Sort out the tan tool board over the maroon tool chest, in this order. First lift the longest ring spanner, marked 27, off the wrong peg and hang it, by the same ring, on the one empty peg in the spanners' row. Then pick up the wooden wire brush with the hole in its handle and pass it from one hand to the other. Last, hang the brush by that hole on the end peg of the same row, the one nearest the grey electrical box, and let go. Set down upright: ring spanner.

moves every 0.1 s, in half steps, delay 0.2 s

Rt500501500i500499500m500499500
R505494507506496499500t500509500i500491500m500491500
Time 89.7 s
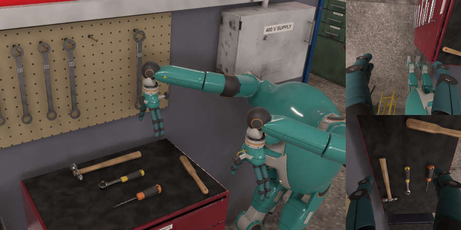C527 R483695604500600500555500416126t500425646i512574647m488574647e557649605 L567695515500600500446500584126t500575645i512426647m488426647e638655499

R509484518514492500500t500512500i500488500m500488500
R517466531526486500500t500511500i500489500m500489500
R523450546539480498500t500508499i500490499m500490499
R525434555549474498500t500507500i500489500m500489500
R523424559553470497500t500506500i500489500m500489500
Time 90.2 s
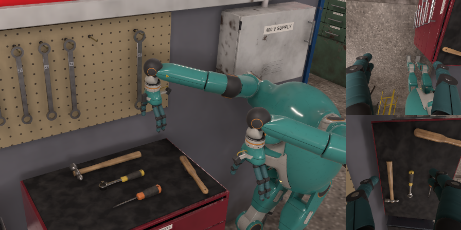C527 R486690609500599514561511422107t500437646i512561647m488561647e558649604 L567695515500600500446500584126t500575645i512426647m488426647e638655499

R519416556554468495500t500506500i500488500m500488500
R513412553554466493500t500507500i500489500m500489500
R509410546554466491500t500508500i500489500m500489500e515496494
R504412539555466489500t500508500i500488500m500488500e517498493
R499414532553466489500t500508500i500490500m500490500e517500493
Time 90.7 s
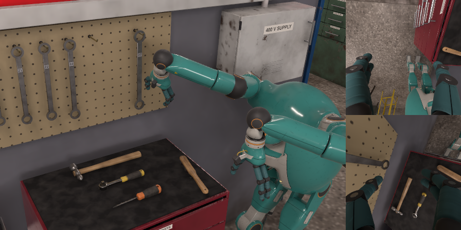C527 R490671624493584553579537451083t500446646i512546647m488546647e563649602 L567695515500600500446500584126t500575645i512426647m488426647e638655499

R493418527551464486500t500509500i500495500m500495500e518506491
R489422518549464484500t500509500i500496500m500496500e518506491
R486428512550464480500t500509500e518508489
R483436505548464478500t500503499i500495499m500495499e518510489
R478448498548464478500t500515497i500487497m500487497e520510487
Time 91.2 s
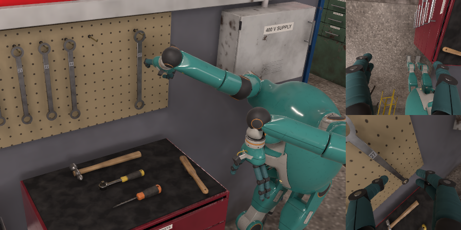C527 R489645633476550583593538504058t500459646i512534647m488534647e567649601 L567696515500600500446500584126t500575645i512426647m488426647e638654499

R477460492544466477500t500504499i500497499m500497499
R477472490540470476500t500515498i500492499m500492499
R479482490532476481500t500496501i500507501m500507501
R484490489523484486500
R491494492512490492500i500507501m500507501
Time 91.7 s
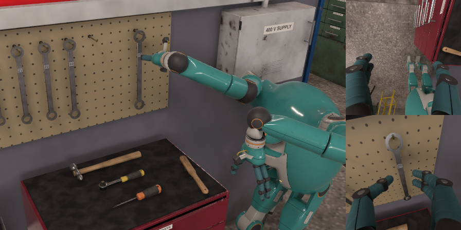C527 R482633632457522588590508542036t500472644i512526645m488526645e573652598 L567695515500600500446500584126t500575645i512426647m488426647e638654499

R496498497505496497500
hold
hold
R499502504i500499500m500499500
R493510519506498503500t500504500i500495500m500495500
R486520538511494506500
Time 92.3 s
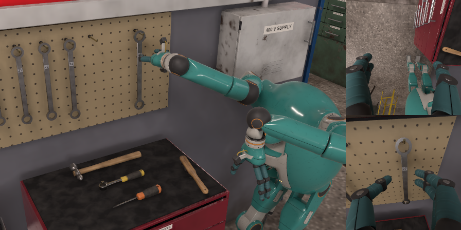C527 R480632631453517586588500548049t500466645i512532646m488532646e574653597 L567695515500600500446500584126t500575645i512426647m488426647e638654499

R476528557517492509500t500504500
R472530568518492511500t500504500i500497500m500497500e506538489
R471526566514494511500t500508499i500494499m500494499
R472518556509494506500t500502500i500499500m500499500
R476506545t500509498i500493499m500493499
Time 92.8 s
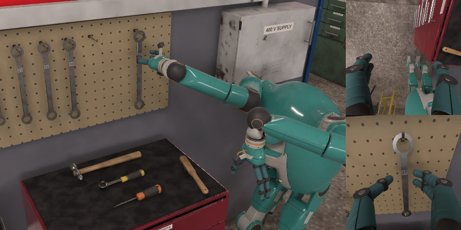C527 R476637643448505585585500552040t500470645i512527646m488527646e576660595 L567696515500600500446500584126t500575645i512426647m488426647e638655499

R480502533t500498501i500502501m500502501
R489500518
hold
hold
hold
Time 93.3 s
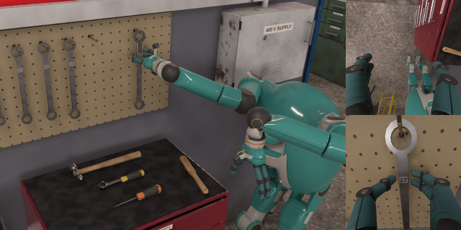C527 R470639653446500584584500554033t500474645i512525646m488525646e572662596 L567695515500600500446500584126t500575645i512426647m488426647e638655499

Rt500505500i500495500m500495500
R500500502
Rt500505500i500495500m500495500
Rt500505500i500495500m500495500
Rt500505500i500495500m500495500
Rt500505500i500495500m500495500
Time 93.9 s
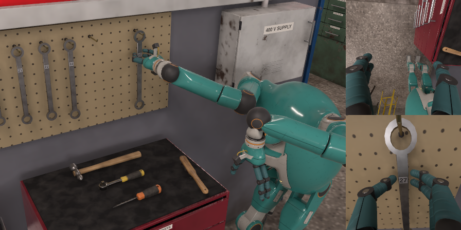C527 R470639654446500584584500554028t500477646i512522647m488522647e572662596 L567695515500600500446500584126t500575645i512426647m488426647e638655499

Rt500505500i500494500m500494500
Rt500502499i500499499m500499499
Rt500507497i500495498m500495498
Rt500513494i500491496m500491496
Rt500517493i500487495m500487495
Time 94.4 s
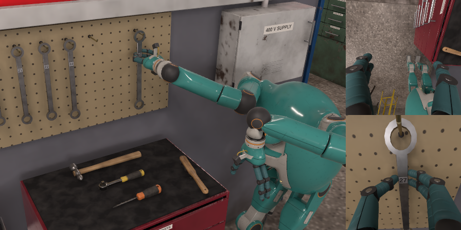C527 R470639654446500584584500554019t500481646i512517647m488517647e572662596 L567695515500600500446500584126t500575645i512426647m488426647e638655499

hold
Rt500515494
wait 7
R503486494
R508472487
R521472469502496502500
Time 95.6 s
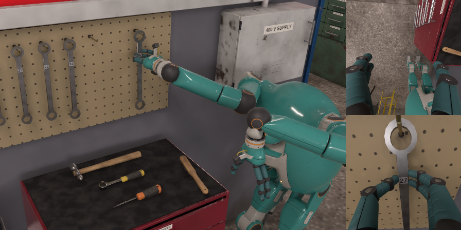C527 R470639654446500584584500554017t500483645i512517646m488517646e572662596 L567695515500600500446500584126t500575645i512426647m488426647e638655499

R533484451502492502500
R532494440500490500500e552496490
R520496439500488500500e551458500
R484498437500486500500e523450508
R448494437500484500500e478466512
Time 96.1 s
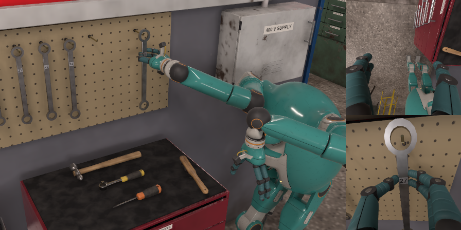C527 R476635643441500581581500559017t500483645i512517646m488517646e579660594 L567696515500600500446500584126t500575645i512426647m488426647e638655499

R420502442500484500500e441484514
R412500445500484500500
R412496445500484500500
R414496445500484500500
R415496449500484500500
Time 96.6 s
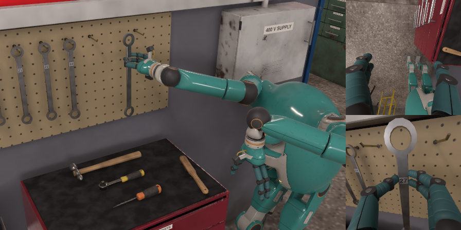C527 R459635626430500572572500570017t500483645i512517646m488517646e573653598 L567695515500600500446500584126t500575645i512426647m488426647e638655499

R421498452502486500500
R438498461502488500500
R456498472500490500500
R478496486
R493498495
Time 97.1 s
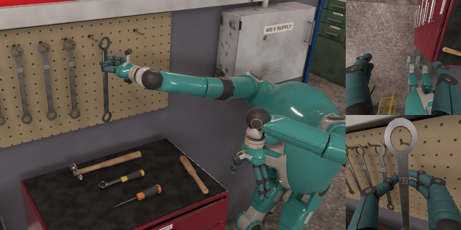C527 R439634613422500563563500578017t500483645i512517646m488517646e551653607 L567696515500600500446500584126t500575645i512426647m488426647e638655499

hold
hold
R489498518
R477496539
R471496552
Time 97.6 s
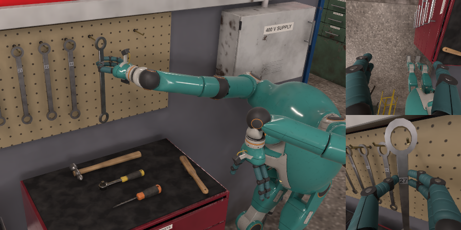C527 R437634612421500562562500579017t500483645i512517646m488517646e547654610 L567695515500600500446500584126t500575645i512426647m488426647e638655499

R469498552
R472506548
R477514539
R487520520
R497520506
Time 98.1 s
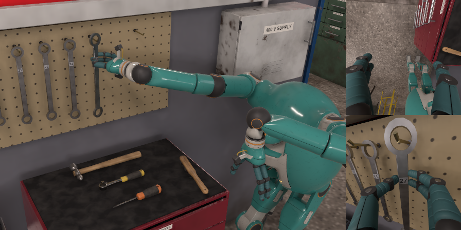C527 R430634624421500562562500579017t500483645i512517646m488517646e544653612 L567695515500600500446500584126t500575645i512426647m488426647e638655499

R502512498
hold
hold
hold
R500500500t500508497i500494498m500494498 L497502508500496500500t500492500i500509500m500509500
Rt500499500i500499500m500499500 L493506517500490500500t500488500i500512500m500512500
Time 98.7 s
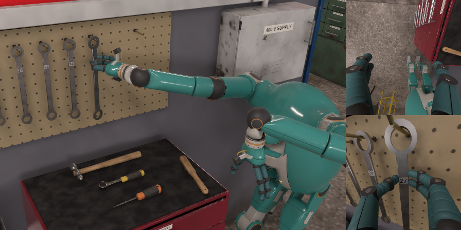C527 R428638627421500562562500579017t500483645i512517646m488517646e544655611 L567695515500600500446500584126t500575645i512426647m488426647e638655499

Rt500498500i500502500m500502500 L488508522500488500500t500489500i500511500m500511500
Rt500497500i500503500m500503500 L486508526500486500500t500491499i500511499m500511499
Rt500497500i500504500m500504500 L485508532500482500500t500493500i500511500m500511500
R503502496t500492500i500508500m500508500 L482510537500480500500t500494500i500511500m500511500
R511502482t500489500i500511500m500511500 L476512545500476500500t500494500i500512500m500512500
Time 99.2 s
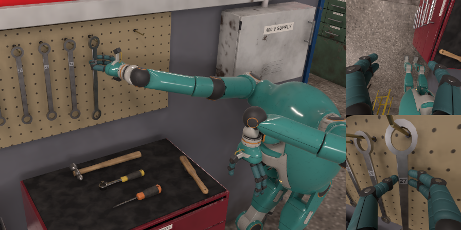C527 R428638627421500562562500579021t500480645i512519646m488519646e544655611 L565697520500600500439500579106t500563646i512439647m488439647e635655499

R523504461498500500500 L473514550500474500500t500493500i500512500m500512500
R530522444491496492500 L473516552500472502500t500493500i500512500m500512500
R529548436480492485500 L473518554500470502500t500492500i500511500m500511500
R517574446466490474500t500499500 L473518554500468500500t500491500i500505500m500505500
R503594460457486466500 L470516556500468500500t500491500i500504500m500504500
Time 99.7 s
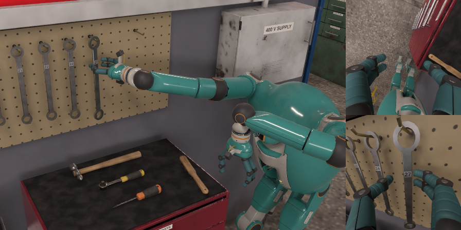C527 R432641619421504561561501579043t500469645i512530646m488530646e547655609 L559700532500600500423500564079t500553646i512457647m488457647e626655502

R498600465453484464500 L470516556500470500500t500491500i500502500m500502500e457494525
R505598458451484463500 L470516556502470500500t500501500i500501500m500501500e457494527
R514588450451484463500e500476510 L472516556502470502500t500493499i500509499m500509499
R524582443452484462500e499488506 L472518556500470502500t500497500i500501500m500501500
R531572438452484462500e499490506 L470516556500470500500t500495500
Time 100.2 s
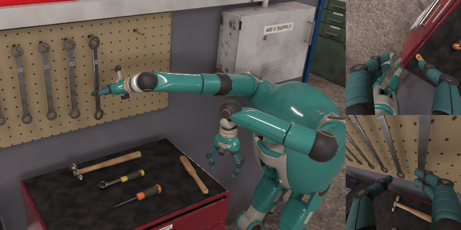C527 R435663607421541544554513583045t500468645i512531646m488530646e549649610 L552705545501600500409501542061t500541646i512463647m488463647e614654508

R535558435450484461500e497488508 L470514556500470500500t500498500
R544552430450482461500e495492505 L472516556500470500500
R549542425452482462500e497496506 L473518554500468500500
R556526422451484463500e497494504 L471518554500468502500
R559514425452484462500e495496505 L471518554500470502500
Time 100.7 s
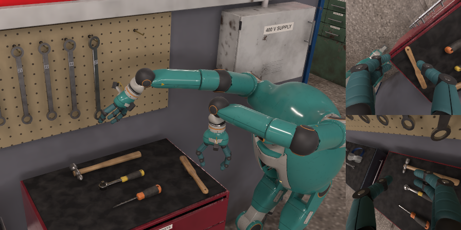C527 R444684588441581502549534580045t500468645i512531646m488530646e549647611 L543710562501600500401501512055t500537645i512465647m488465647e603655517

R565500426452482462500e495498503 L473518554502472500500
R567488428452482462500e495500503 L473518554502472500500
R568476432452484462500e495500503 L475520551500472502500
R567464438452484462500e493496507 L478524545500474502500
R566450444452484462500e490492511 L482530537500480500500
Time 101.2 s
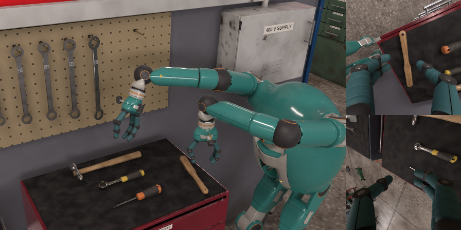C527 R462687567474586457552550569045t500468645i512531646m488531646e548647612 L536715576500600500401501484055t500537645i512465647m488465647e593656528

R565438450452484462500e492494509 L485536528500486500500
R563430460451484463500 L491540515500492500500
R558424467453484464500e496484513 L495538505
R548426478459484467500e492494513 L500538502
R538432488464486472500e494490513 L500530500
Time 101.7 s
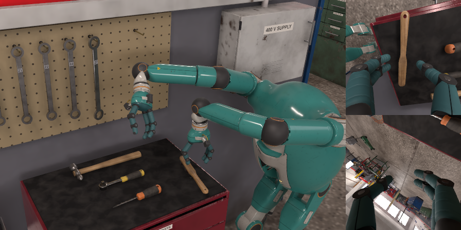C527 R480672552509562422562558553045t500468645i512531646m488530646e548644614 L531723585500600500405500467055t500537645i512465647m488465647e587659536

R530442493471490479500 L500522500
R523452496477492482500 L500516500
R512474498
hold
R500500500 L500500498
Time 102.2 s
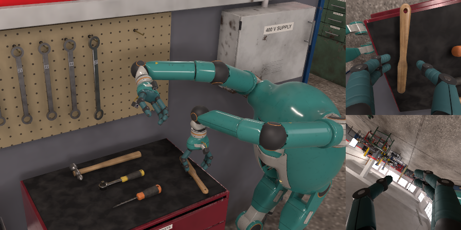C527 R491654548529531410571557542045t500468645i512531646m488530646e546641617 L531730585500600500406500467055t500537645i512465647m488465647e586663535

hold
R500500500498500500500 L500504498t500496500i500504500m500504500
L501520496t500495500i500505500m500505500
L503538492t500495500i500505500m500505500
L503544492t500495500i500505500m500505500
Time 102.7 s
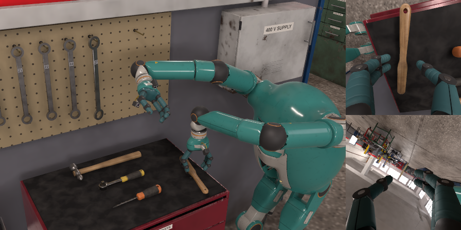C527 R491653548530529409571556542045t500468645i512531646m488530646e546641617 L531731585500600500405500467054t500537645i512465647m488465647e586663535

L501538496i500503500m500503500
L500522500t500486497i500511498m500511498
Lt500495499i500504499m500504499
Lt500486496i500512497m500512497
Lt500505502i500496501m500496501
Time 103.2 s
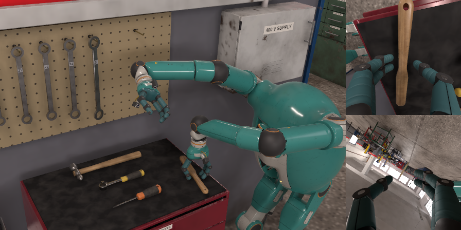C527 R491653548530529409571556542045t500468645i512531646m488530646e546641617 L531740584500600500406500467039t500528645i512472647m488472647e586668534

Lt500500502i500501501m500501501
Lt500500503i500502502m500502502
Lt500496501i500504501m500504501
Lt500495500i500505500m500505500
Lt500494500i500505500m500505500
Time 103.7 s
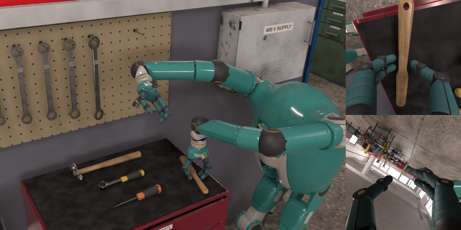C527 R491653548530529409571556542045t500468645i512531646m488530646e546641617 L532740584500600500406500467029t500523646i512477646m488477646e586668534

Lt500494500i500506500m500506500
Lt500494500i500505500m500505500
Lt500498499i500501499m500501499
L500502500t500486494i500510496m500510496
Lt500474486i500520491m500520491
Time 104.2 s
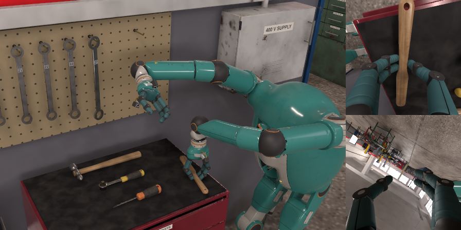C527 R491653548530529409571556542045t500468645i512531646m488530646e546641617 L532740584500600500405500467016t500516647i512483647m488483647e586668534

Lt500467479i500527487m500526487
Lt500468480
Li500527487m500526487
Lt500470482m500527487
hold
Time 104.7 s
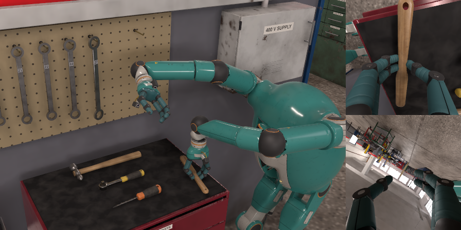C527 R491653548530529409571556542045t500468645i512531646m488530646e546641617 L532740584500600500405500467013t500514645i512484646m488484646e586668534

L500496500
L500478500
R500500502502500500500 L500454500
R501502506 L498434500502500502500
R502504511504502503500 L498422498505502505500
R504506513506502503500 L495414493516504511500
R506508513508502503500 L490410488527506519500
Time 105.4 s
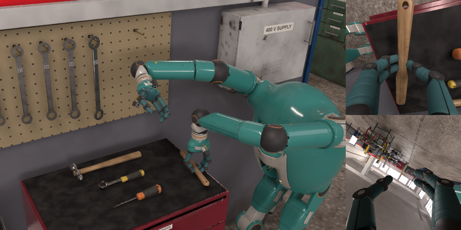C527 R491653549530530409571556542045t500468645i512531646m488530646e546640617 L531730584499600501405499467013t500514645i512484646m488484646e587664534

R505512517510502504500 L485422483538508527500
R506512523512502504500 L483438481545510532500
R506512527513504506500 L481450479551512535500
R507512530513504506500 L479456478551512535500
R507514534513504506500 L479460478551512535500
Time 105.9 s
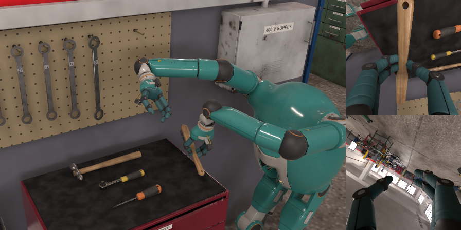C527 R492656554527538411570555545045t500468645i512531646m488530646e550639615 L527709581479592531405487472013t500514645i512484646m488484646e598661520

R508514540515504507500 L479460480553510537500
R507514542517506509500 L477460480553510537500
R507514544517506509500 L477460480551512537500
R507514544517504507500 L477462482551512535500
R505514543517504507500 L476462484551512535500
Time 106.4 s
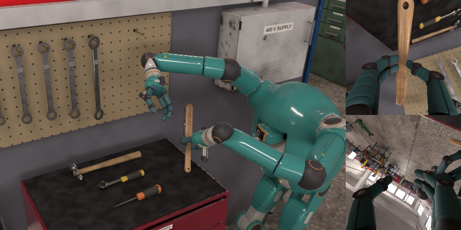C527 R494660564519552416569554549045t500468645i512531646m488531646e557636612 L521697576458557571409469472013t500514645i512484646m488484646e611679506

R505512541517504507500 L476462484551512537500
R506510539515504507500 L476462484551512537500
R504508535513504506500 L476462484553510537500
R503508533512502504500 L476462486553510537500
R503506529510502504500 L474464487551510537500
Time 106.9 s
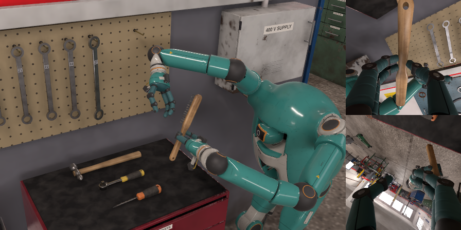C527 R495663575512563423567551553045t500468645i512531646m488530646e561636610 L515686572457509590418456464013t500513645i512484646m488484646e611704510

R502504525508502503500 L473462489549512535500
R503502519508502503500 L477466490545510532500
R502502514506502503500e508490503 L481468493540508527500
R502502512504502503500e507484507 L485476495531506521500
R500502512504500501500e507486507 L488482496522506516500
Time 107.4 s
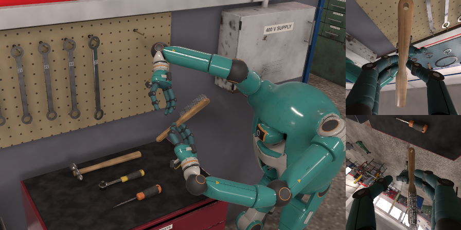C527 R496665582508570429567549556045t500468645i512531646m488530646e563636609 L509674568473452583430450449013t500513645i512484646m488484646e598716529

R501502506504500501500 L494488499511502508500
L498494500504500503500
hold
hold
R500514486500498498500t500503500i500497500m500497500
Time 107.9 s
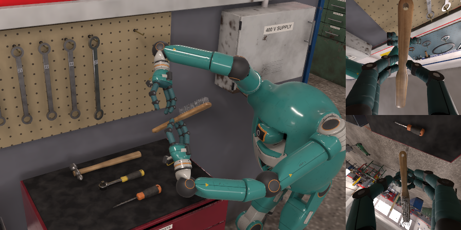C527 R496666584506572431567549556045t500468645i512531646m488530646e565633610 L507671567481438576433451444013t500513645i512484646m488484646e591713538

R503530468502498498500t500504500
R503540458504498499500t500503500
R503538460502498498500t500505499i500496499m500496499
R504534466t500500501i500499500m500499500
R504528474t500499500
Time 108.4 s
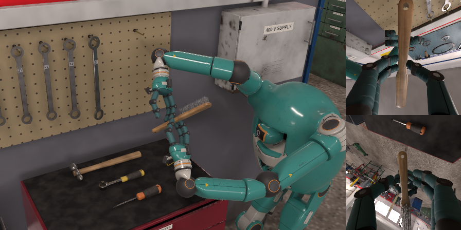C527 R496672578508573432566547558039t500471645i512528646m488528646e565637608 L507671567481439577433451444013t500513645i512484646m488484646e591713538

R502516486
Rt500499500 L500500500
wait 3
Rt500504500i500496500m500496500
Rt500505500
Rt500505500i500495500m500496500 Lt500471483i500528486
